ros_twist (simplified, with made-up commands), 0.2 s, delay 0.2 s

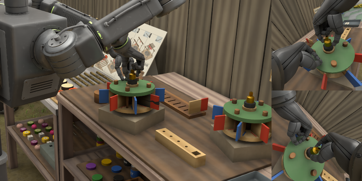R 460 -35 188, 0 0 -100, 99 -15 0, 16, tips 13 19 104, 13 60 106, 5 37 62, -8 33 56, -18 32 49. L 476 23 154, -27 -32 -91, -74 67 -1, 0, tips 17 -33 103, 14 -45 103, 6 -37 60, -8 -34 54, -18 -33 48. Base. Camera -557 -1137 705, 64 68 -36, 74 -68 3

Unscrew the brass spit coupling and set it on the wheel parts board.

right_twist: {linear: {x: 0.000, y: 0.000, z: 0.000}, angular: {x: 0.00, y: 0.00, z: 0.00}}
right_gripper: {position: 0.000}
right_thumb: {thumb_x: 0.003, thumb_y: 0.040, thumb_z: -0.012}
right_index: {index_x: 0.006, index_y: -0.043, index_z: -0.013}
right_middle: {middle_x: 0.000, middle_y: 0.000, middle_z: 0.000}
right_ring: {ring_x: 0.000, ring_y: 0.003, ring_z: -0.005}
right_little: {little_x: 0.000, little_y: 0.000, little_z: 0.000}
left_twist: {linear: {x: 0.000, y: 0.000, z: 0.000}, angular: {x: 0.00, y: 0.00, z: 0.00}}
left_gripper: {position: 0.006}
left_thumb: {thumb_x: 0.000, thumb_y: 0.000, thumb_z: 0.000}
left_index: {index_x: 0.000, index_y: 0.000, index_z: 0.000}
left_middle: {middle_x: 0.000, middle_y: 0.000, middle_z: 0.000}
left_ring: {ring_x: 0.000, ring_y: 0.000, ring_z: 0.000}
left_little: {little_x: 0.000, little_y: 0.000, little_z: 0.000}
cmd_vel: {linear: {x: 0.000, y: 0.000}, angular: {z: 0.00}}
